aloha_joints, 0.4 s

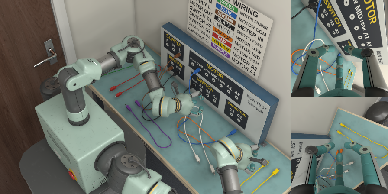R joints 67 76 -64 133 81 -92 -90, 487 -370 199, 64 -6 -77, -76 7 -64, 30, tips 0 -23 146, 20 11 147, -20 11 147. L joints 91 7 -108 116 68 -118 -28, 551 -34 171, 85 -2 -53, 53 -3 85, 30, tips 0 23 147, 20 -11 146, -20 -11 146. Torso joints 397. Base. Camera -261 -752 1411, 40 54 -75, 78 -62 -3
[1.583, 0.128, -1.877, 2.021, 1.187, -2.064, -0.483, 0.21, 0.000, 0.023, 0.147, 0.020, -0.011, 0.146, -0.020, -0.011, 0.146, 1.178, 1.327, -1.112, 2.323, 1.416, -1.613, -1.565, 0.21, 0.000, -0.023, 0.146, 0.020, 0.011, 0.147, -0.020, 0.011, 0.147, 0.397, 0.000, 0.000, 0.000]

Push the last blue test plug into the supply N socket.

[1.452, -0.136, -1.849, 1.497, 1.073, -1.697, -0.830, 0.21, 0.000, 0.023, 0.146, 0.020, -0.012, 0.146, -0.020, -0.011, 0.146, 1.179, 1.326, -1.112, 2.324, 1.417, -1.616, -1.563, 0.21, 0.000, -0.023, 0.146, 0.020, 0.011, 0.147, -0.020, 0.011, 0.147, 0.397, 0.000, 0.000, 0.000]
